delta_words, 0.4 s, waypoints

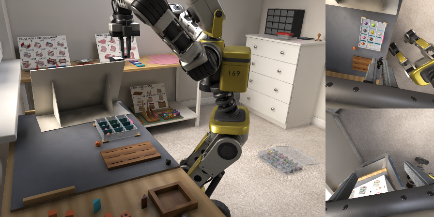R -236 217 1627, -14 99 4, 97 13 20, 110. L -148 208 1097, 0 100 0, 91 0 41, 13. Base. Camera 551, 0 37 93, 100 -1 0

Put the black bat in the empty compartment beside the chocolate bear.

L left 3 down 139 near 4 close 5 B500500500
